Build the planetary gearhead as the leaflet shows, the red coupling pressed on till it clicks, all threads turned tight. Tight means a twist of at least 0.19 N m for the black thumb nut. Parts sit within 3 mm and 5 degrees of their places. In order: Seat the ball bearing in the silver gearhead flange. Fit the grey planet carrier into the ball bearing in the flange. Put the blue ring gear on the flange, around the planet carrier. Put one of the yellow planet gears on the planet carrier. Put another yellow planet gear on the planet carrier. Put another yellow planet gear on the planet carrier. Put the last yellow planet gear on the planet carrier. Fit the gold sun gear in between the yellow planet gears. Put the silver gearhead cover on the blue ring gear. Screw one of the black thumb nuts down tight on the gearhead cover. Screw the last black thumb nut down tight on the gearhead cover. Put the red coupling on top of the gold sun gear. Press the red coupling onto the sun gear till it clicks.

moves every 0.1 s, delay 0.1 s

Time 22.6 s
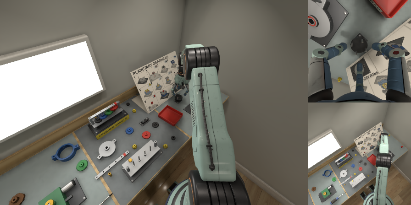C546 R547657426500600501416500554069t500457647i537521647m463522647e540556348 E457546

hold
hold
R501508500
R501516501499500500500
R501520501
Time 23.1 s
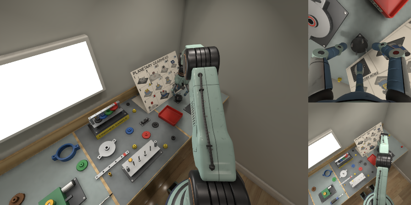C546 R547658426500600501416500554069t500457647i537521647m463522647e540556348 E457546

R500520501
R500519500
R500517500
R500511500
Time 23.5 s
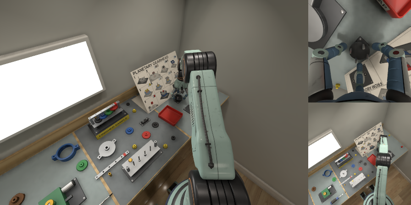C546 R547667426500600500416500554069t500457647i537521647m463522647e540561351 E457546

hold
hold
Rt500505500i496497500m505497500
hold
Rt500505500i495497500m505497500
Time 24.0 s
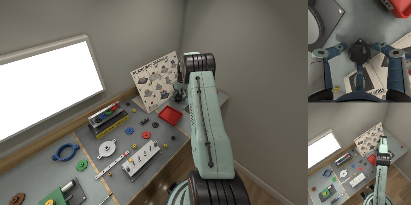C546 R547669426500600500416500554068t500458647i536521647m464521647e540563352 E457546

Rt500505500i495498500m505497500
Rt500505500i495498500m505497500
Rt500505500i495497500m502499500
Rt500501499i498499499m502498499
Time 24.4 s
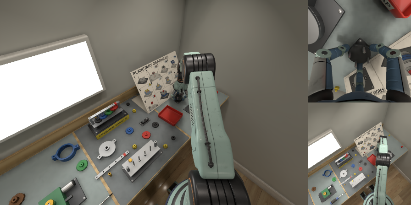C546 R547669426500600500416500554055t500465647i531518647m469518647e540563352 E457546

Rt500507498i491495497m510494497
Rt500513496i483490494m519489493
Rt500518494i479488491m523487490
Rm522488491
hold
Rm521487491
hold
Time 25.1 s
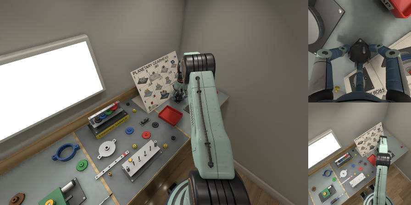C546 R547669426500600500416500554051t500466646i529516646m471517646e540563351 E457546

hold
R500489500
R500478500
R501471499501501500500
R505469496504503499500
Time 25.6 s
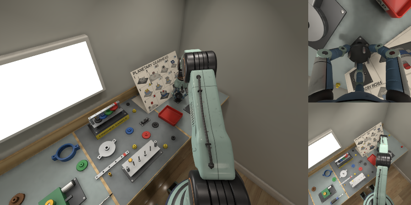C546 R547663426500600500416500554051t500466646i529516646m471517646e540560350 E457546

R516468489511507496500
R527469481517510493500
R536476474513512495500
R542485472504514499500
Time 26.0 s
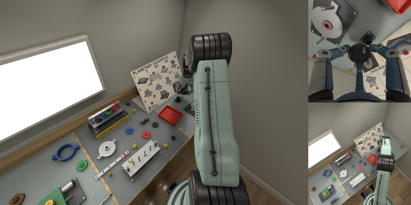C546 R556650421508598518423495563051t500466646i529517646m471517646e540543340 E457546

R546494474492514505500
R544500476484512509500
R532510483486508508500
R518519490492505504500
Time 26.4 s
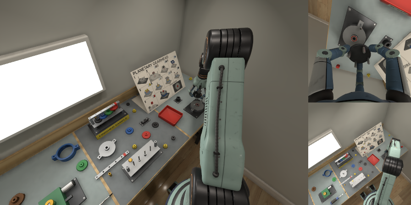C546 R575648409502600504437498577051t500466646i529517646m471517646e549539335 E457546

R507520495
R502517498
R500511500
R500507500
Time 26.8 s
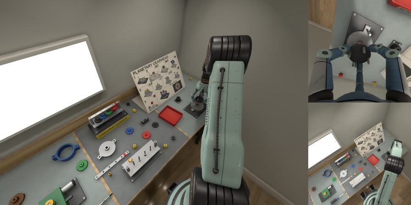C546 R578657407500600500439500579051t500466646i529517646m471517646e554544339 E457546

R500503500
hold
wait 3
R500500500
R499502500501500500500
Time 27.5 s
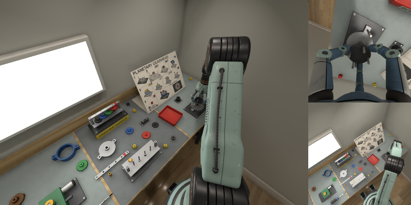C546 R578658407500600500439500579051t500466646i529517646m471517646e554545340 E457546

R499504499
R500504500
R500505500
R500505500
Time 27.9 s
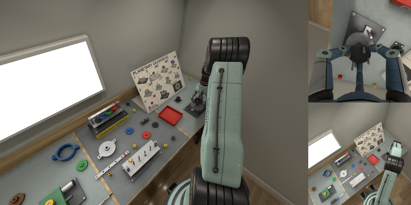C546 R578660407500600501439500579051t500466646i529517646m471517646e554545340 E457546

R500505500
R500505500
R500505500
R500505500
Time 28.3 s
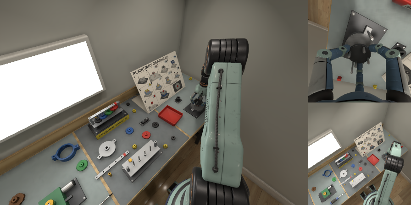C546 R578662407500600501439500579051t500466646i529517646m471517646e554547341 E457546

R500504500
R500504500
R500505500
R500505500
